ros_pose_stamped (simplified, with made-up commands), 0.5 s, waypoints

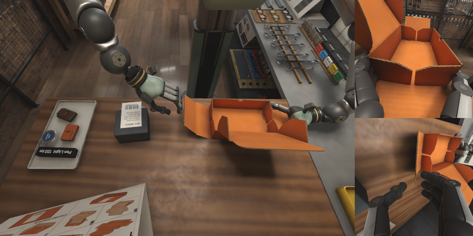R 489 -262 140, 16 62 -77, -4 78 62, 30, tips 0 -24 145, 23 23 146, 0 23 147, -23 23 147. L 497 124 39, -5 -97 -25, -100 6 0, 126, tips 0 85 138, 23 -87 140, 0 -84 139, -23 -83 141. Base. Camera 814 -270 612, -52 4 -86, 6 100 2
right_pose: {position: {x: 0.4890, y: -0.2616, z: 0.1396}, orientation: {x: 0.007, y: 0.941, z: 0.328, w: 0.080}}
right_gripper: {position: 0.0296}
right_thumb: {thumb_x: 0.0000, thumb_y: -0.0242, thumb_z: 0.1449}
right_index: {index_x: 0.0230, index_y: 0.0227, index_z: 0.1464}
right_middle: {middle_x: 0.0000, middle_y: 0.0231, middle_z: 0.1467}
right_ring: {ring_x: -0.0230, ring_y: 0.0233, ring_z: 0.1469}
left_pose: {position: {x: 0.4971, y: 0.1238, z: 0.0393}, orientation: {x: 0.543, y: -0.574, z: 0.421, w: 0.446}}
left_gripper: {position: 0.1261}
left_thumb: {thumb_x: 0.0000, thumb_y: 0.0851, thumb_z: 0.1381}
left_index: {index_x: 0.0230, index_y: -0.0865, index_z: 0.1395}
left_middle: {middle_x: 0.0000, middle_y: -0.0839, middle_z: 0.1395}
left_ring: {ring_x: -0.0230, ring_y: -0.0834, ring_z: 0.1407}
base: {forward: 0.0000, left: 0.0000, turn_left: 0.000}

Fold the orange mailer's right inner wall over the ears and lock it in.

right_pose: {position: {x: 0.4895, y: -0.2724, z: 0.1037}, orientation: {x: 0.006, y: 0.926, z: 0.369, w: 0.080}}
right_gripper: {position: 0.0302}
right_thumb: {thumb_x: 0.0000, thumb_y: -0.0241, thumb_z: 0.1450}
right_index: {index_x: 0.0230, index_y: 0.0233, index_z: 0.1471}
right_middle: {middle_x: 0.0000, middle_y: 0.0233, middle_z: 0.1468}
right_ring: {ring_x: -0.0230, ring_y: 0.0239, ring_z: 0.1470}
left_pose: {position: {x: 0.4972, y: 0.1240, z: 0.0385}, orientation: {x: 0.543, y: -0.574, z: 0.417, w: 0.449}}
left_thumb: {thumb_x: 0.0000, thumb_y: 0.0627, thumb_z: 0.1478}
left_index: {index_x: 0.0230, index_y: -0.0825, index_z: 0.1416}
left_middle: {middle_x: 0.0000, middle_y: -0.0719, middle_z: 0.1445}
left_ring: {ring_x: -0.0230, ring_y: -0.0594, ring_z: 0.1487}
base: {forward: -0.0001, left: -0.0002, turn_left: 0.000}
